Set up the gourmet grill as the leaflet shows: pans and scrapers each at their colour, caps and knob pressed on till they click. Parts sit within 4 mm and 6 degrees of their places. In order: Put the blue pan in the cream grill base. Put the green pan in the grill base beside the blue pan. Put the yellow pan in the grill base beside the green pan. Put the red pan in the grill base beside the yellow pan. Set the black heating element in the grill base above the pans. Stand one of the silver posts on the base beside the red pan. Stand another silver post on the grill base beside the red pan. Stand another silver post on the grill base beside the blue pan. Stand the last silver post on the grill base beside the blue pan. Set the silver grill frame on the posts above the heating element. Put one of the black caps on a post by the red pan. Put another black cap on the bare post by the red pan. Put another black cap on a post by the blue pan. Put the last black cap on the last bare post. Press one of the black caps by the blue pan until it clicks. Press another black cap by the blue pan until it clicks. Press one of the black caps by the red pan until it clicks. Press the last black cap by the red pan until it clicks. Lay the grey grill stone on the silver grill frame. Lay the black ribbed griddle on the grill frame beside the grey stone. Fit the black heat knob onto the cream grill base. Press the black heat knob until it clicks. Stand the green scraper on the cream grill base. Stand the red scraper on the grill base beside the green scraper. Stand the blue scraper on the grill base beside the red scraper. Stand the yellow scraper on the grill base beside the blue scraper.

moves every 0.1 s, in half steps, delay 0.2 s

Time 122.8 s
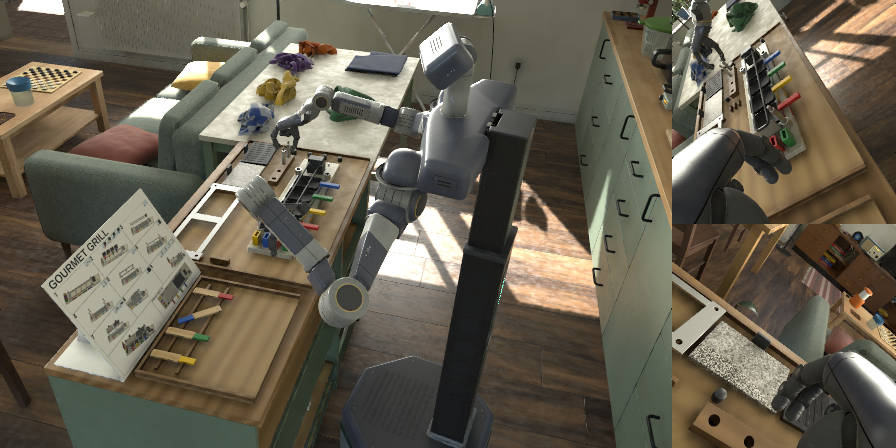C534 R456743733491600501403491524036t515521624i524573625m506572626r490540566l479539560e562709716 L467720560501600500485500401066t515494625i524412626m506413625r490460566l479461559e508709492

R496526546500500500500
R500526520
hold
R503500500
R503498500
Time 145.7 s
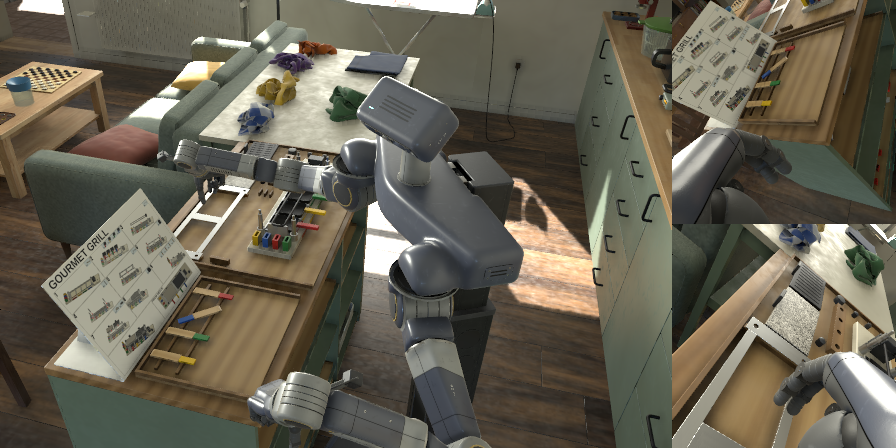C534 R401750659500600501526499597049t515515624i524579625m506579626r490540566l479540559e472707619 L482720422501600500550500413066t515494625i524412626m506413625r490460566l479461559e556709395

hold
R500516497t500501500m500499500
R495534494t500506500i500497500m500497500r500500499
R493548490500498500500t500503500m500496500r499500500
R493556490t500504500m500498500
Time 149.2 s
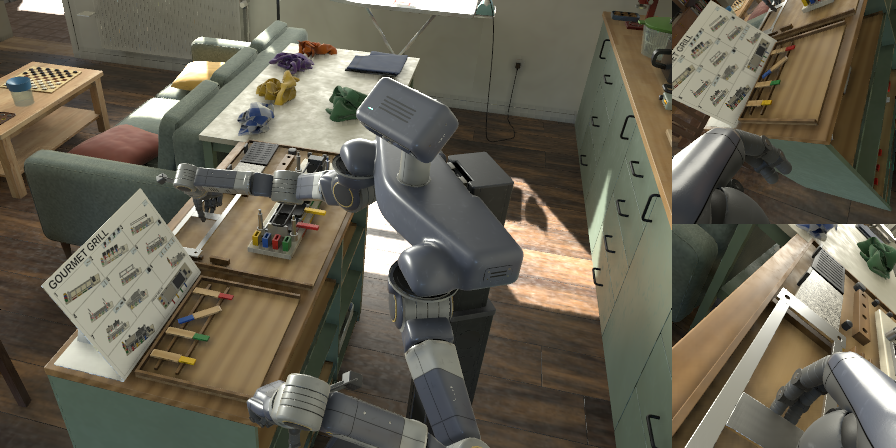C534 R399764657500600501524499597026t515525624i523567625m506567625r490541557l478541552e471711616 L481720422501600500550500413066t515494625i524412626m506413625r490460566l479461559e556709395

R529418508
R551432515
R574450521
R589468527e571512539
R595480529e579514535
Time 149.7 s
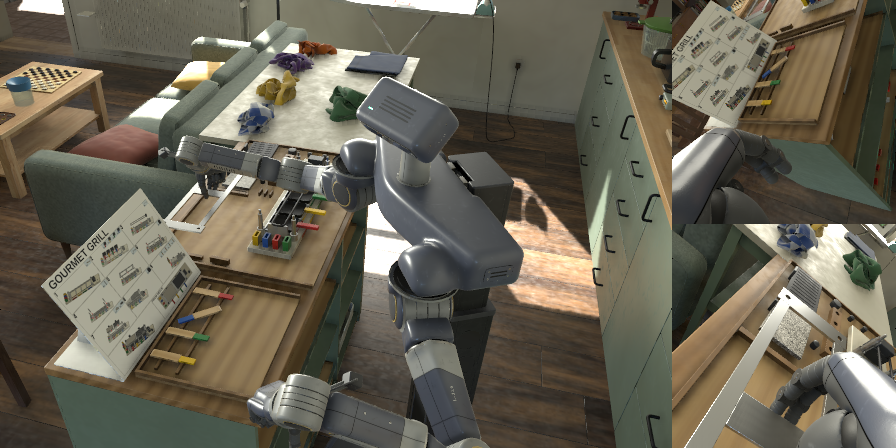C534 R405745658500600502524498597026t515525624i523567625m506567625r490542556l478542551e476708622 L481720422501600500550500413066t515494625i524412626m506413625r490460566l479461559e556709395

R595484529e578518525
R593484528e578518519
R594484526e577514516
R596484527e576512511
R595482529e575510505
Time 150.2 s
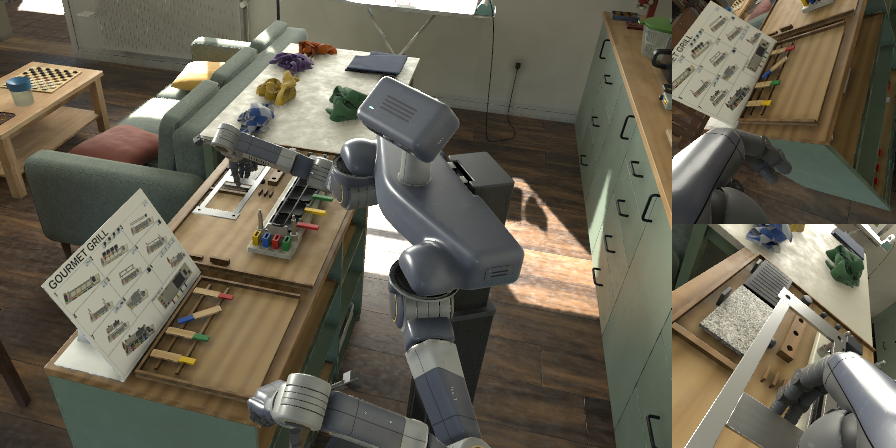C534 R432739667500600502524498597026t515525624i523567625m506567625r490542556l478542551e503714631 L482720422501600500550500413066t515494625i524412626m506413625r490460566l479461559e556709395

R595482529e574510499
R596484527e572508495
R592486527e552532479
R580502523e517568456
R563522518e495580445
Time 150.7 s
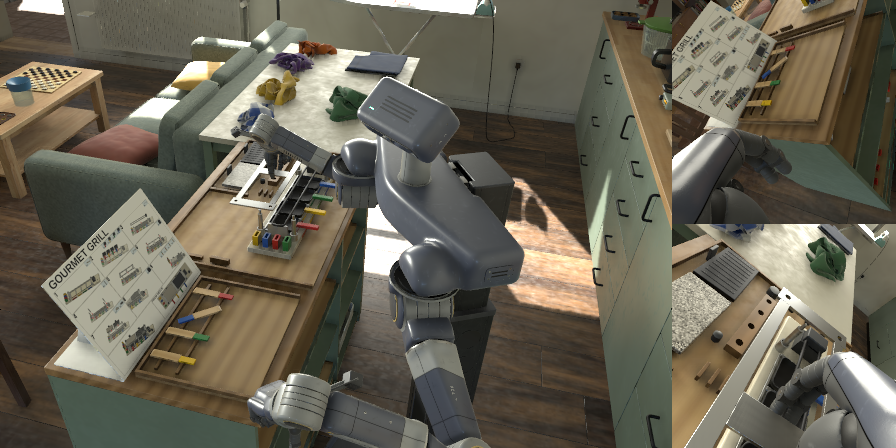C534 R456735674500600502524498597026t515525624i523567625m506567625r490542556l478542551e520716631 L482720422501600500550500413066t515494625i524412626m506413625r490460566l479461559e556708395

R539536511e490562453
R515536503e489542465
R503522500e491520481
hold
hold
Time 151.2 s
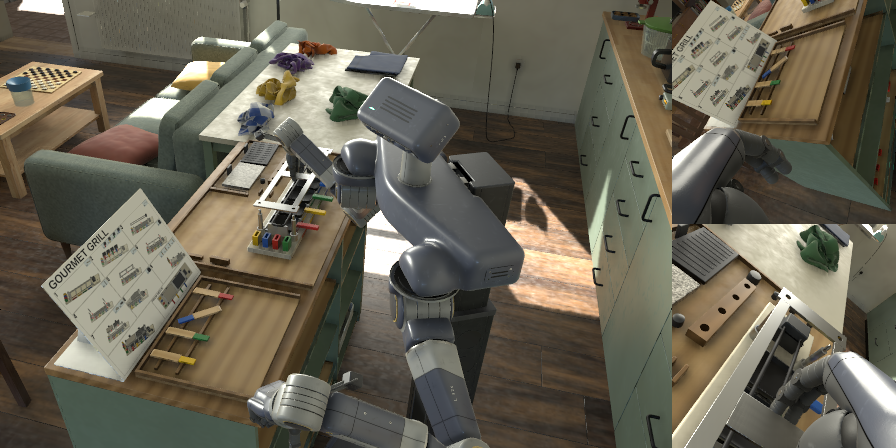C534 R470742679500600501524499597026t515525624i523567625m506567625r490542556l478542551e521734618 L481720422501600500550500413066t515494625i524412626m506413625r490460566l479461559e556709395

hold
R503496500
R503498500
R504506498
R504512498e495516484
R504512498500500503500e491518481
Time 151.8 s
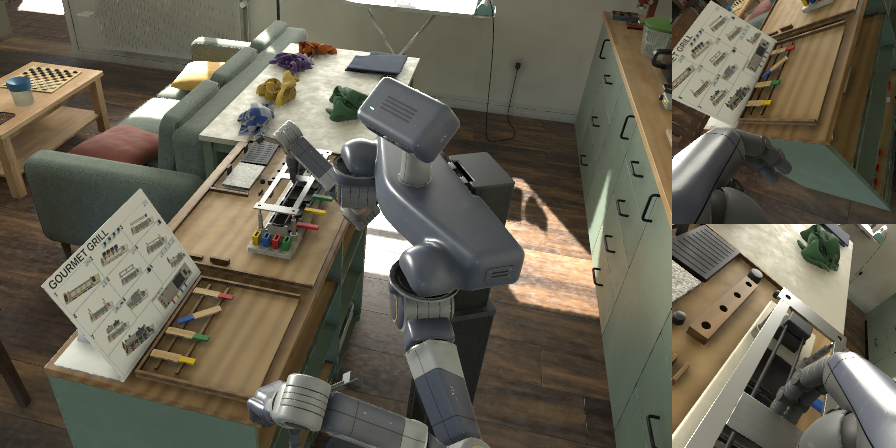C534 R470743679500600502524498597026t515525624i523567625m506567625r490542556l478542551e521734618 L481720422501600500550500413066t515494625i524412626m506413625r490460566l479461559e556709395

R503510500e493514485
R503504500
hold
hold
R503508500
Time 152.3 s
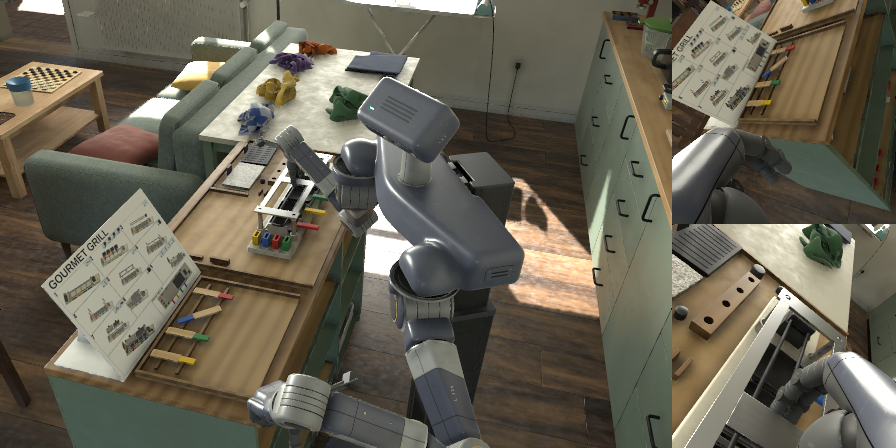C534 R470746679499600502524499597026t515525624i523567625m506567625r490542556l478542551e519737614 L481720422501600500550500413066t515494625i524412626m506413625r490460566l479461559e556709395

R503518500e493514485
R501514498
hold
hold
hold
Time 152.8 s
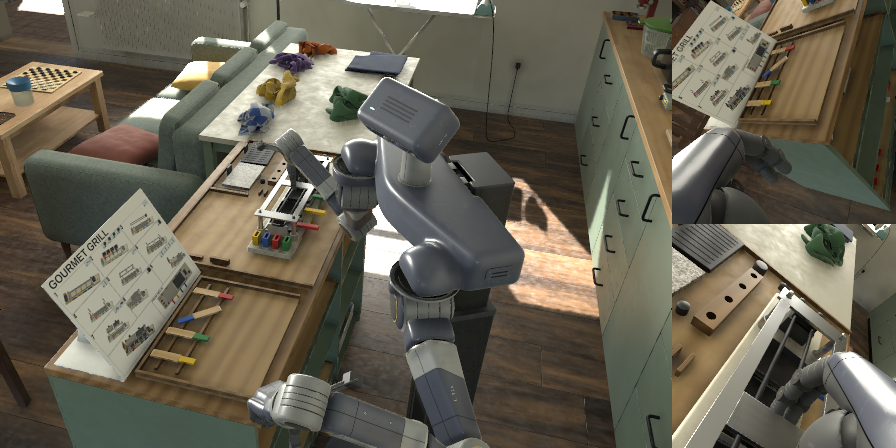C534 R470749678499600502524498597026t515525624i523567625m506567625r490542556l478542551e519739612 L481720422501600500550500413066t515494625i524412626m506413625r490460566l479461559e556709395

hold
R503500500t502519495i499490497m500492497r500501499
Rt500507499i500497499m500497499r500501500
Rt500499500i500501500m500501500r500499500e492504494
Rt500498500i500502500m500502500r500499500
Rt500497500i500503500m500503500
Rt500496500i500504500m500504500
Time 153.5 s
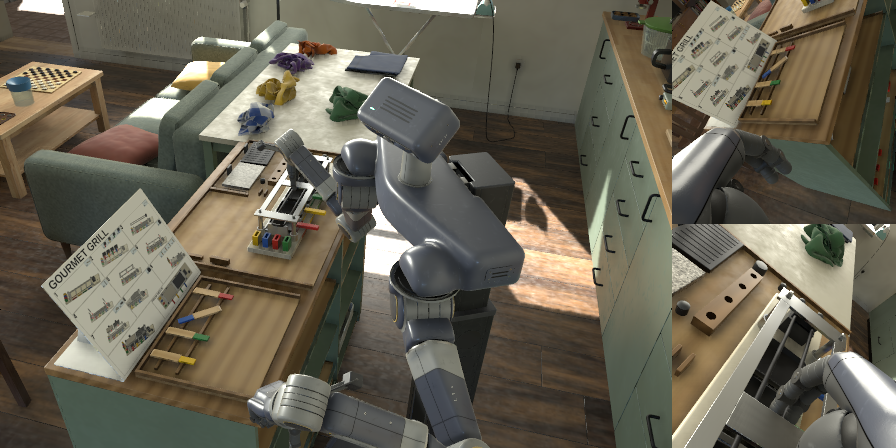C534 R470749678499600502524498597030t515523624i524568626m506569625r490542556l478542551e518740611 L482720422501600500550500413066t515494625i524412626m506413625r490460566l479461559e556709395

Rt500494500i500507500m500507500r500499502l501498502
Rr500499506l500499503
Rt500497500r500499505l501498505
Rl500499503
Rr500500502l501498503
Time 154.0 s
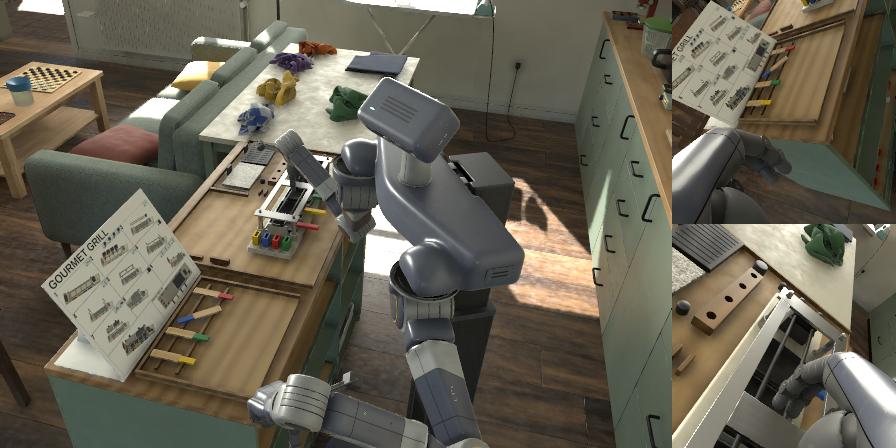C534 R470749678499600502524498597044t515517624i524576625m506576625r490540561l478540554e518740611 L482720422501600500550500413066t515494625i524412626m506413625r490460566l479461559e556709395

R503498500r500500502l501499503
R503492500e488502496
R502472501r500500502e474500498
R500452497r500500502l500500501e464494506
R486440478500498500500r500500502e450494504
R470440456500494500500e447494501
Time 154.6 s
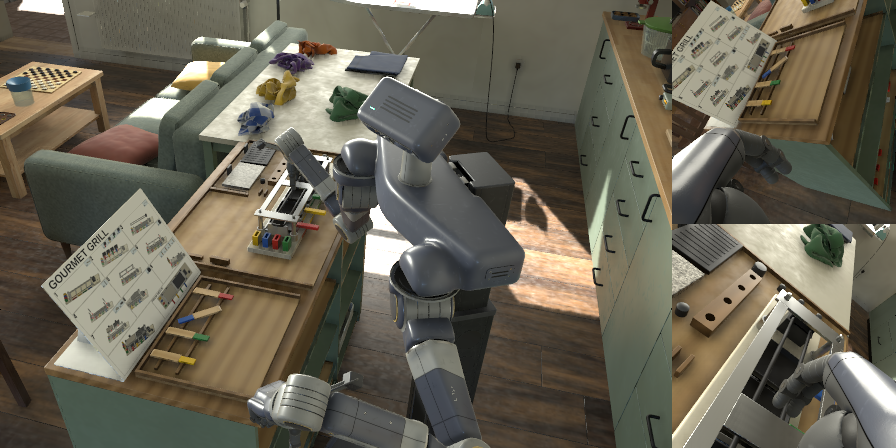C534 R470745678499600502524498597044t515517624i524576625m506576625r490540564l479539558e513739612 L482720422501600500550500413066t515494625i524412626m506413625r490460566l479461559e556709395

R456452438500490500500
R449466427501490498500
R452474433501492498500e449502478
R460480446500492500500e420512450
R465484450499492502500e412514434
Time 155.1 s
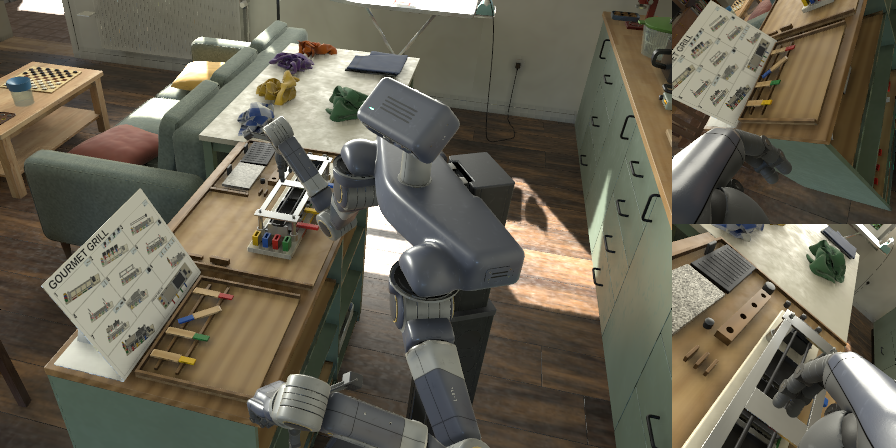C534 R459732664499600503518497598044t515517624i524576625m506576625r490540566l479539559e500739610 L482720422501600500550500413066t515494625i524412626m506413625r490460566l479461559e556708395

R461482442500492500500e411506426
R452476430501492498500e410496416
R446474421500490497500e417486413
R443472419500488500500e426482415
R441472418500488500500e436478417
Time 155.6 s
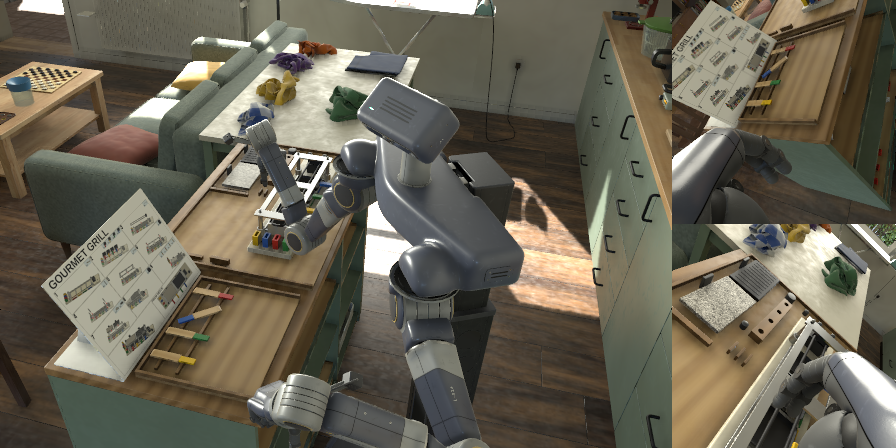C534 R447726647499600503510497599044t515517624i524576625m506576625r490540566l479539559e476739588 L482720422501600500550500413066t515494625i524412626m506413625r490460566l479461559e556708395

R439472417500490500500e447474420
R439472417500490500500e456472424
R441472418500488500500e462470423
R443470419500488500500e465464418
R443470419500488500500e470460412
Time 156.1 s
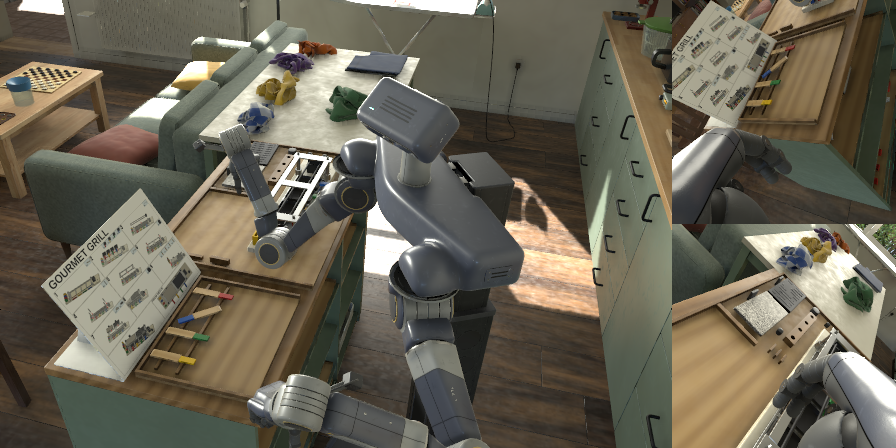C534 R430719624499600503500497600044t515517624i524576625m506576625r490540566l479539559e462732566 L482720421501600500550500413066t515494625i524412626m506413625r490460566l479461559e556709395

R441472418501488498500e478454408
R440472419501488498500e485450408
R441470421502490501500e491446410
R443470419502490501500e498442414
R443472419500488500500e503436418
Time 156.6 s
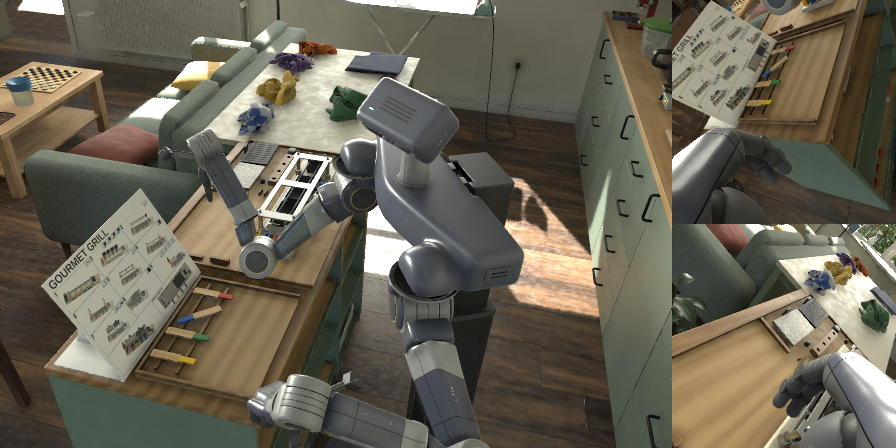C534 R413711601499600504488496599044t515517624i524576625m506576625r490540566l479539559e456719541 L482720421501600500550500413066t515494625i524412626m506413625r490460566l479461559e556709395

R441472421500488500500e505434427
R441472421500488500500e504444451
R441472421500488500500e500456473
R443472422499490502500e495456484
R443472422499490502500e492450487
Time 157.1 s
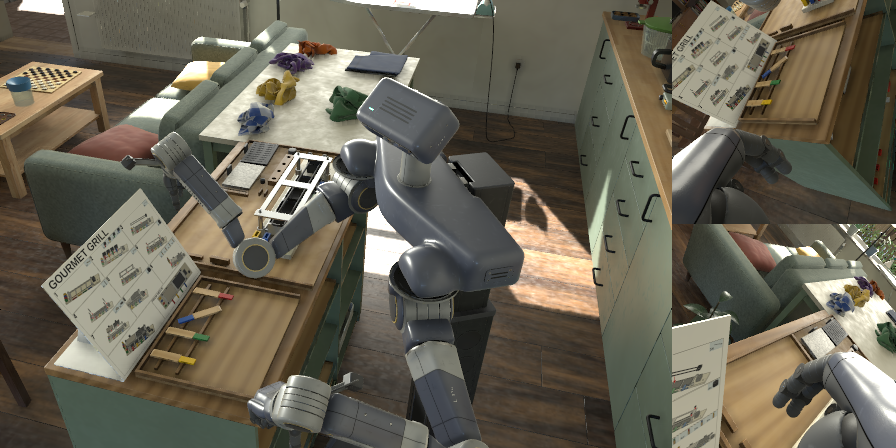C534 R398704580499600505479495598044t515517624i524576625m506576625r490540566l479539559e457705526 L482720421500600500550500413066t515494625i524412626m506413625r490460566l479461559e556709395

R443472422502488501500
R443472425502488501500
R455486440499490502500
R473510463
R487520483
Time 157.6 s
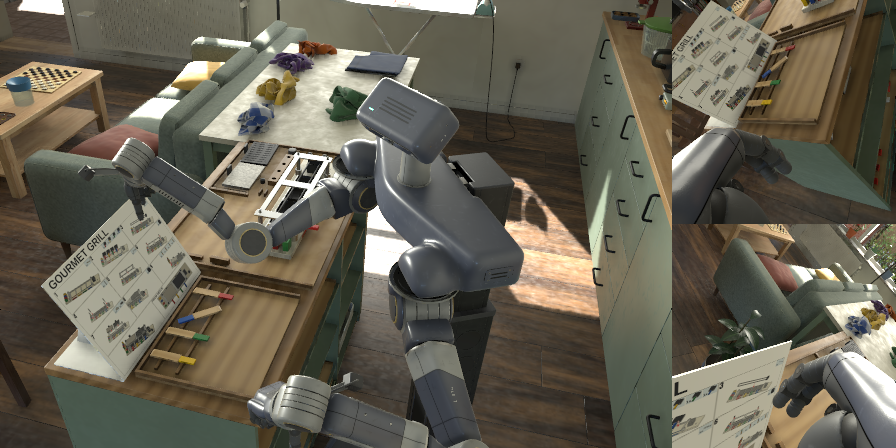C534 R380696556499600506468494594044t515517624i524576625m506576625r490540566l479539559e454690523 L482720421500600500550500413066t515494625i524412626m506413625r490460566l479461559e556709395

R497512498500498500500
hold
R503500502
hold
B499498499
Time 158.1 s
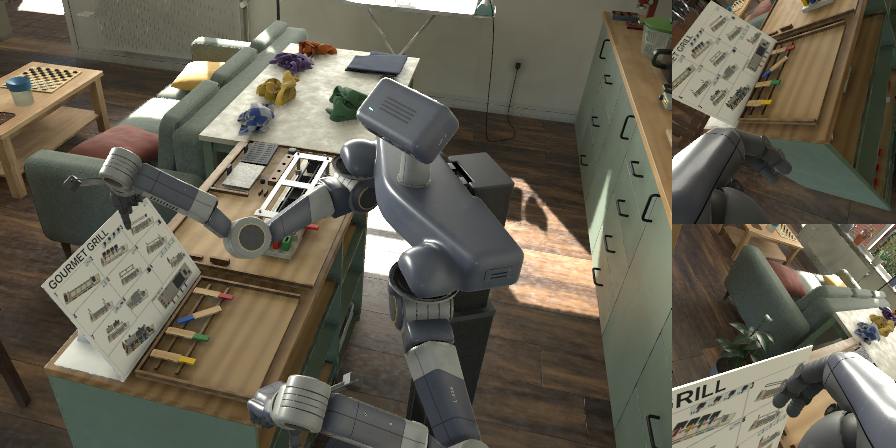C534 R377699552498600506466494594044t515517624i524576625m506576625r490540566l479539559e454690523 L482720421500600500550500413066t515494625i524412626m506413625r490460566l479461559e556709395

B497493497
B493485494
B489477491
B486470488
B483464484
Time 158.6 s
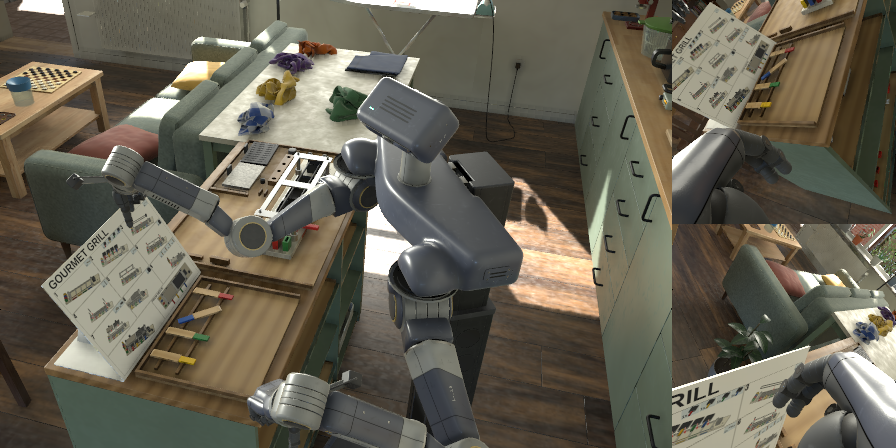C534 R378699558498600506467494594044t515517624i524576625m506576625r490540566l479539559e456691531 L481720426501600501549500413066t515494625i524412626m506413625r490460566l479461559e555709401

B479458482
B476452480
B475448478
R504498505 B473444476
B471441475
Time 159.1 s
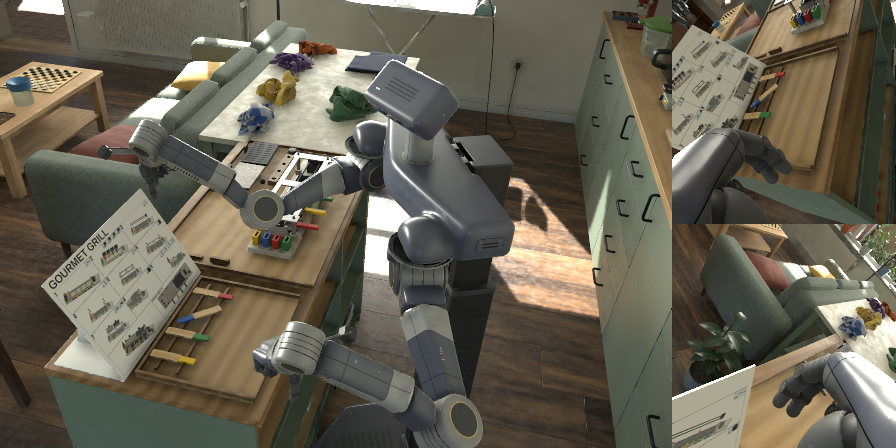C534 R387699595499600506473494596044t515517624i524576625m506576625r490540566l479539559e462691564 L480720456501600500543500410066t515494625i524412626m506413625r490460566l479461559e552709427

B470439474
B470439474
B470439474
B470440474
B471442475
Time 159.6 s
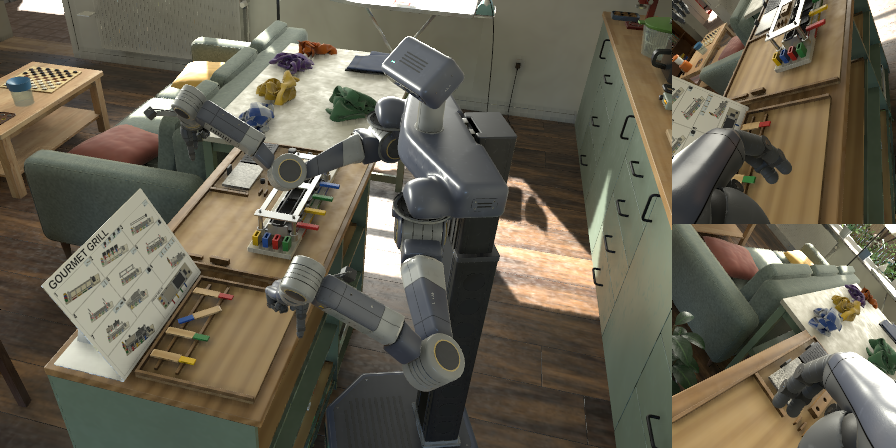C534 R401699642499600506482494598044t515517624i524576625m506576625r490540566l479539559e473690601 L482720496501600500535500406066t515494625i524412626m506413625r490460566l479461559e551709457

B473445477
B475448478
B477452480
B480458482
B483465485
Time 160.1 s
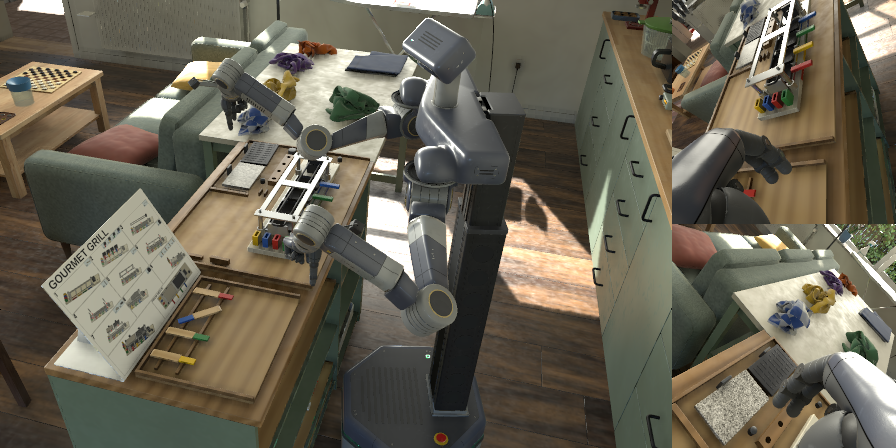C534 R421699690500600505491495599044t515517624i524576625m506576625r490540566l479539559e488690642 L488720537501600500526500403066t515494625i524412626m506413625r490460566l479461559e553709491

B486471488
R502498494500500500500 B489478491
B493486494
B497493497
hold
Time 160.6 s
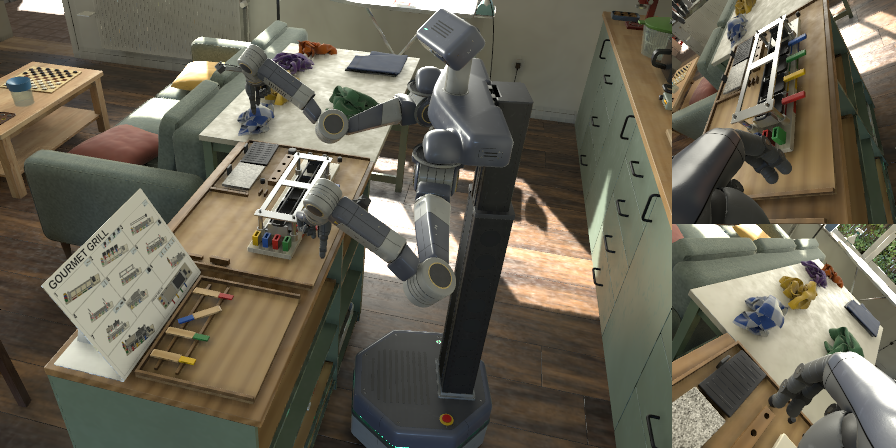C534 R436699718500600505497495600044t515517624i524576625m506576625r490540566l479539559e500690667 L494720561501600500520500402066t515494625i524412626m506413625r490460566l479461559e556709513

hold
hold
hold
hold
hold
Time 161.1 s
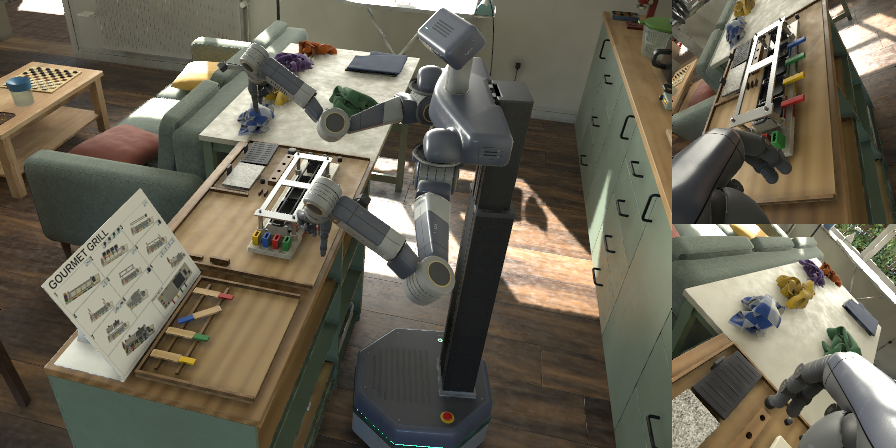C534 R436699718500600505497495600044t515517624i524576625m506576625r490540566l479539559e500690667 L493720561501600500520500402066t515494625i524412626m506413625r490460566l479461559e556709513

hold
hold
hold
R503500502500500503500t500502500i500498500m500499500
R505508504499500504500t501504500
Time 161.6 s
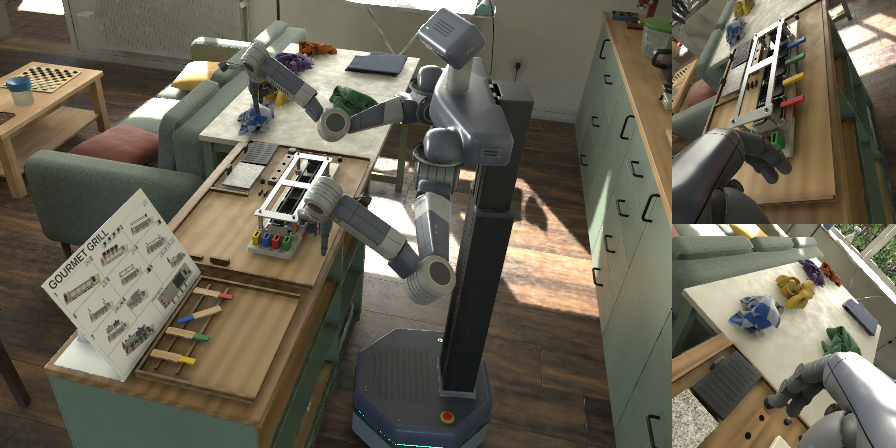C534 R436699719500600505497495600044t515517624i524576625m506576625r490540566l479539559e500690667 L494720562501600500520500402066t515494625i524412626m506413625r490460566l479461559e556709513

R508544503499500509500t501512498i500494499m500495499r500500498l500501499
R508582503499500514500t500504500i500498500m500499500r499500500l500501500
R506602502500500517500t501511498i499493499m500494499r500500499l500501499
R506604505500502517500t500495501i500502500m500500501r500500501l500500501
R506604505500502517500r500500501e541576485
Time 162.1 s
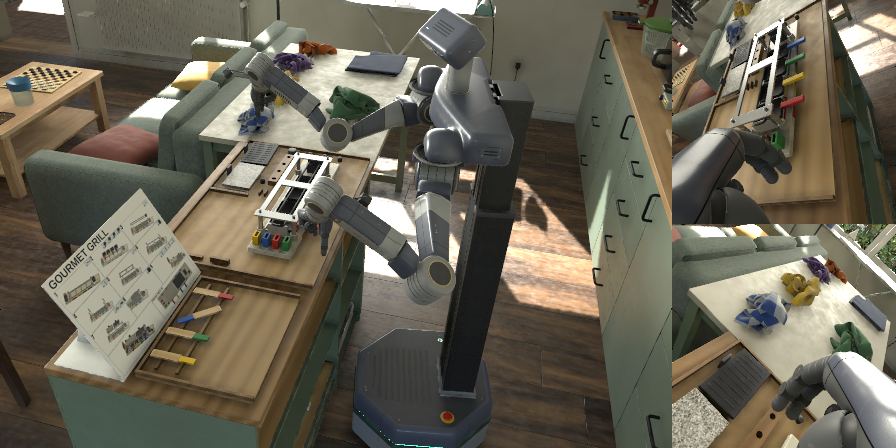C534 R437711719491600505498495600033t515524624i524572625m506573625r490540565l479539559e505705663 L494720562501600500520500402066t515494625i524412626m506413625r490460566l479461559e556709513

R508604503500500517500t499493501e544572487
R508602503500500517500m500501500e546570494
R508602503498502516500e547566500
R508600503499502514500e548558502
R506594505499500514500
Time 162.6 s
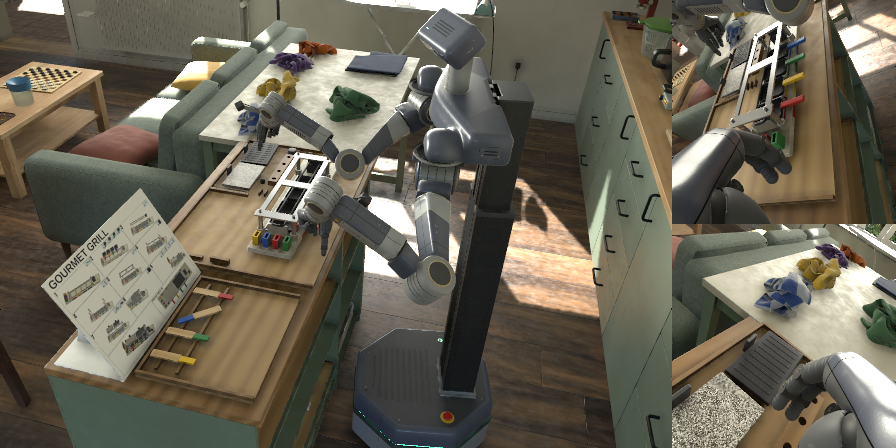C534 R437737719477597505499495600038t515520624i524573625m506573625r490540566l478539559e515722661 L494720562501600500520500402066t515494625i524412626m506413625r490460566l479461559e556709513

R506574502499500512500
R506552502500500507500
R503526502
R502508501
hold
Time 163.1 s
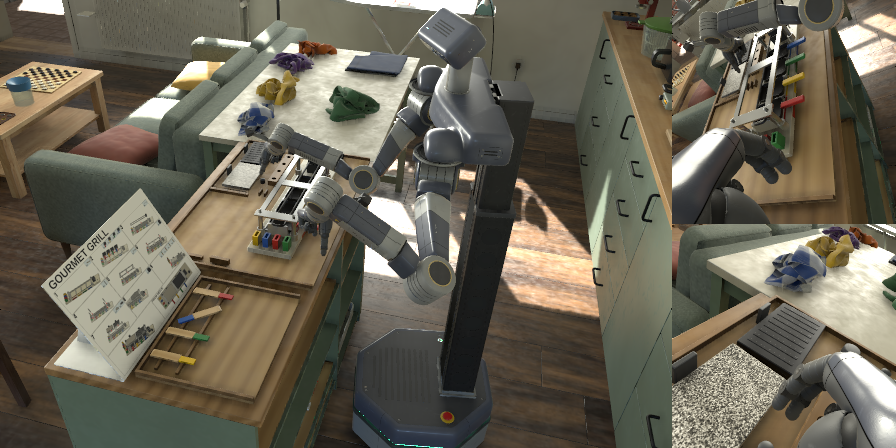C534 R438761720466594505500495600038t515520624i524573625m506573625r490540566l478539559e527735662 L494720562501600500520500402066t515494625i524412626m506413625r490460566l479461559e556709513

hold
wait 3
R502498504
hold
hold
hold
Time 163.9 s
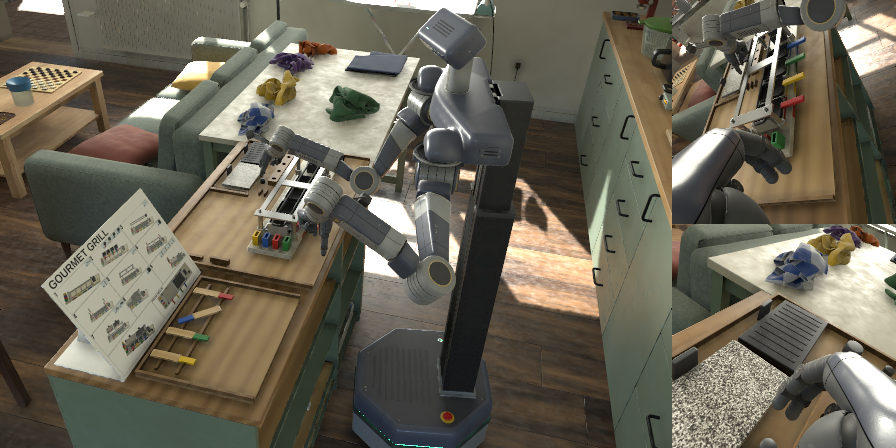C534 R438761720466594505500495600038t515520624i524574625m506573625r490540566l478539559e526735662 L494720562501600500520500402066t515494625i524412626m506413625r490460566l479461559e556709513

R503522502499500502500t500505500i500496500m500495500
R503542502
R503548502t500505500m500495500
R502540501t500499500i500501500m501500500
R502522501t500506499i500498500m500497499r500500499
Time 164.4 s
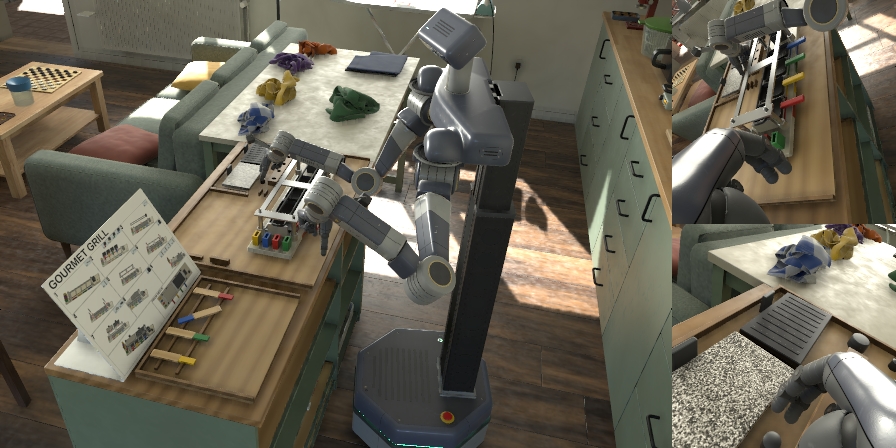C534 R438768720465594504500495600029t515525624i524570625m506568625r490540566l478539559e528737664 L494720562501600500520500402066t515494625i524412626m506413625r490460566l479461559e556709513

R503506502t500501500m500499500r500500501
Rt501506499m500497499r500500499
Rt501514497i499493499m500493498r500500497l501500498
Rt500503500i500496500m500497500r500500501l501500500
Rt499500501m500497501r500500501
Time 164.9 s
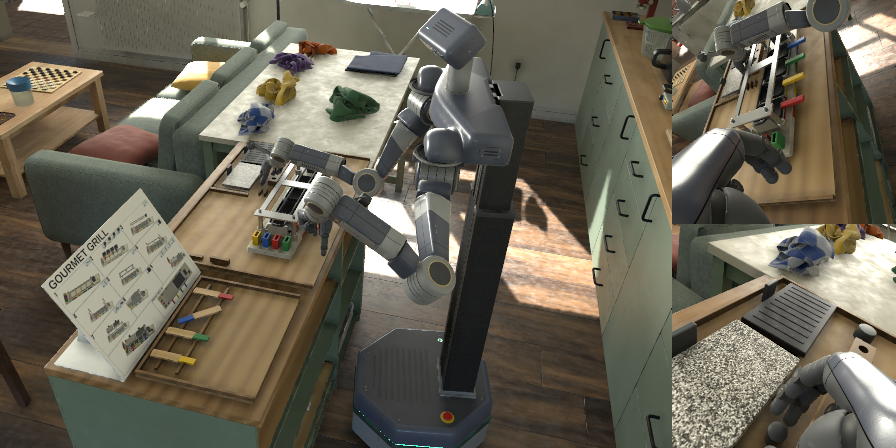C534 R438771720465594504500495600019t516531623i523567625m507565624r490540565l479539559e529738664 L494720562501600500520500402066t515494625i524412626m506413625r490460566l479461559e556709513

Rt499494501i501502500m500502501l500500501
Rt500502500i500499500m500499500r500500499
Rt501508498i499496499m500497499r500500497l500500497
Rt500503501i500497501m500496501r500500501l500500501
Rt500499501i500497501m500496501l500500501
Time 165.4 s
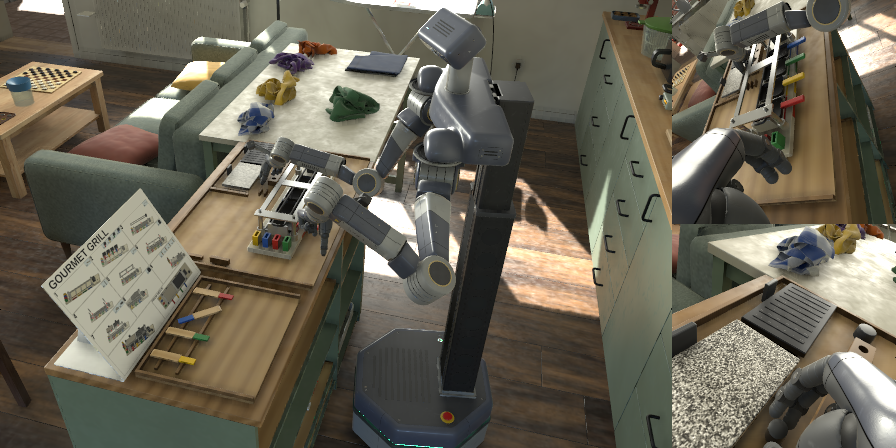C534 R438771720465594504500495600014t515534623i523564625m506562625r490540565l479539559e529738664 L494720562501600500520500402066t515494625i524412626m506413625r490460566l479461559e556709513

Rt500499500i500501500m500501500r500500502
Rt501506498i500499499m500500499r500500498l500500499
Rt501511496i499498498m500498497r500500497l501500497
Rt501509497r500500497
Rt500508498i499495499m499495499r500500497l501501497
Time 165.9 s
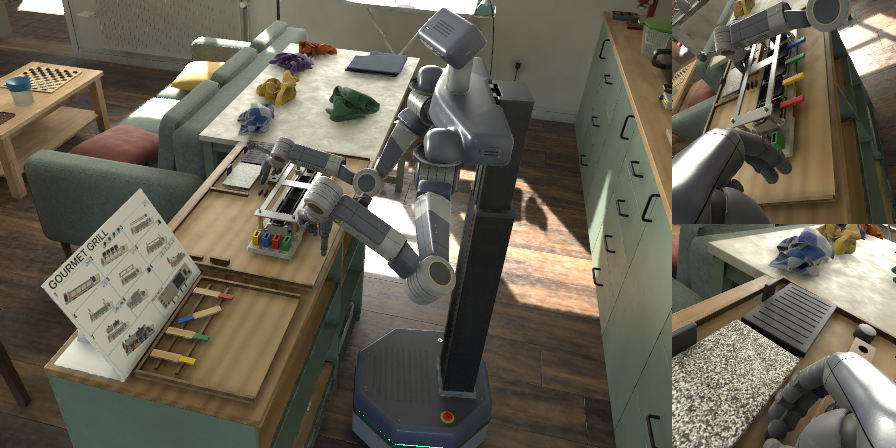C534 R438771720465594504500495600012t516535623i524563625m507561625r490540564l479539558e529738664 L494720562501600500520500402066t515494625i524412626m506413625r490460566l479461559e556709513

Rm499495499r500500497
Rr500500497l500500498
Ri500495499r500500497l500500498
R502496501
R502478501t500509497r500501497l500501498
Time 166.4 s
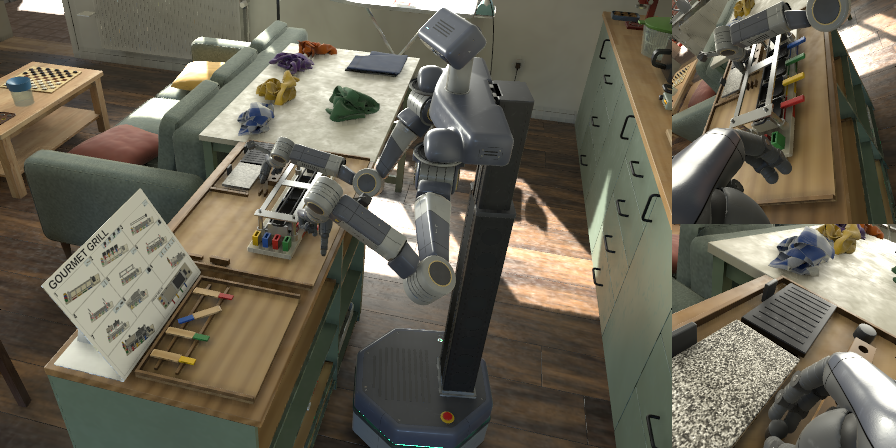C534 R438771720465594504500495600011t516535624i523562625m506560625r490540560l479540555e529738664 L494720562501600500520500402066t515494625i524412626m506413625r490460566l479461559e556709513

R503454500
R505436486502496501500
R505430469502490501500m500495498r500501499l500501498e498486476
R508440444500480500500
R511456424498472499500
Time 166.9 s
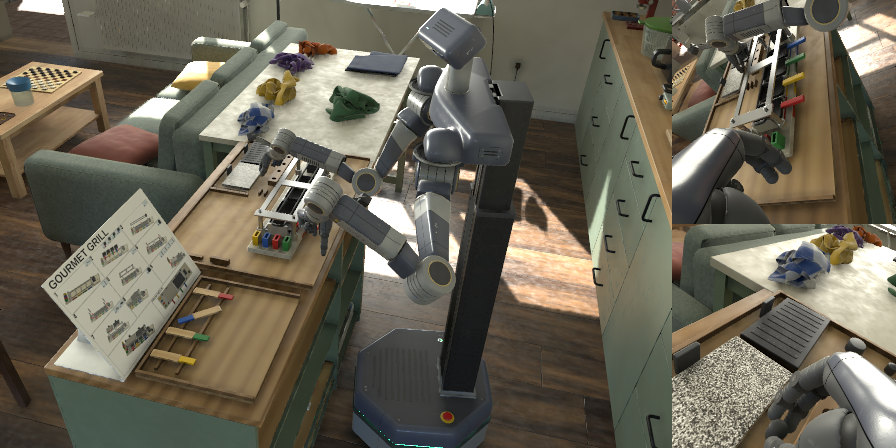C534 R438758716465593504497495600011t515536623i524562625m506560625r490541557l478541552e528736661 L494720562501600500520500402066t515494625i524412626m506413625r490460566l479461559e556709513

R512466412500466500500r499501499
R511470409500466500500
R510472411500466500500
R510472411500466500500
R511472409498466499500
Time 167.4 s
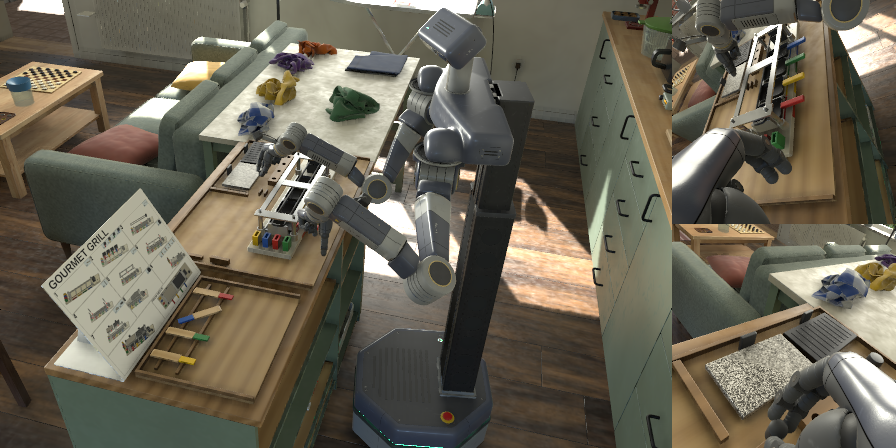C534 R441748692465594493467494594011t515536623i524562625m506560625r490542556l478542551e536738655 L494720562501600500520500402066t515494625i524412626m506413625r490460566l479461559e556709513

R511470409498468499500e516496477
R510470411500468500500e515494476
R510470411499466502500e512494479
R511470409500466500500
R511470409500466500500
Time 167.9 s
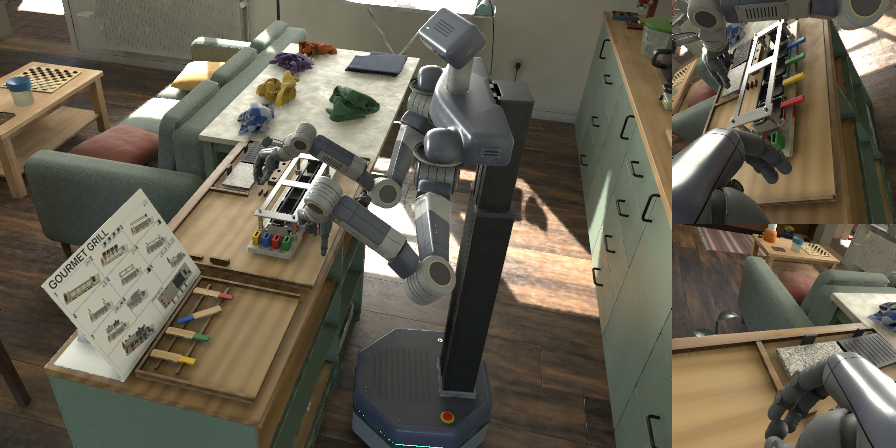C534 R443741669469594484441494581011t515536623i524562625m506560625r490542556l478542551e540738650 L494720562501600500520500402066t515494625i524412626m506413625r490460566l479461559e556709513

R510470411498466499500
R509474413498468499500
R510492421500470500500
R508512434499476502500
R504528464499486502500
